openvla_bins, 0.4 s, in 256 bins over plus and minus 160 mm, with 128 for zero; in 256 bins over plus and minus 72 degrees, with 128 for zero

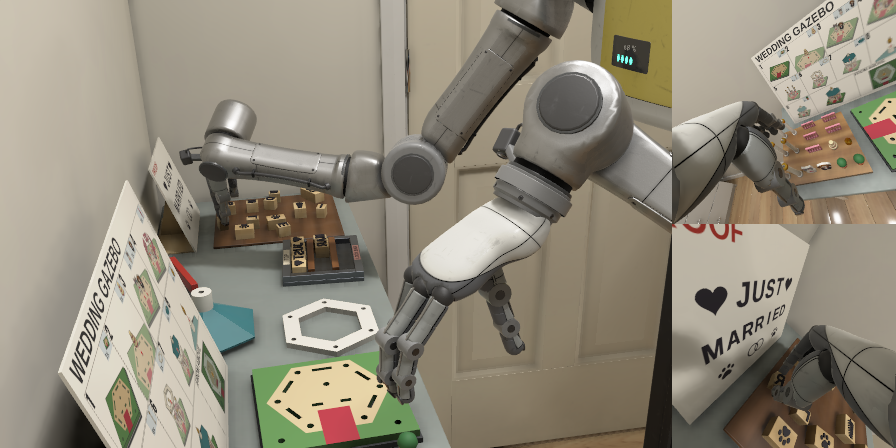R -223 -18 1494, 5 92 40, -34 -36 87, 9, tips 16 32 134, 17 67 135, 7 47 77, -11 43 68. L 103 117 675, 5 92 40, 91 -21 36, 104, tips 9 10 133, 25 -112 135, 6 -113 135, -11 -113 131. Base. Camera 596, -5 -92 -39

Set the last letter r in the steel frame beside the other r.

136 101 107 126 121 123 0 128 128 128 128 127 128 128 128 124 128 128 124 128 128 128 128 128 128 255 128 128 128 128 128 128 128 128 128 128 128 128 128 128 128
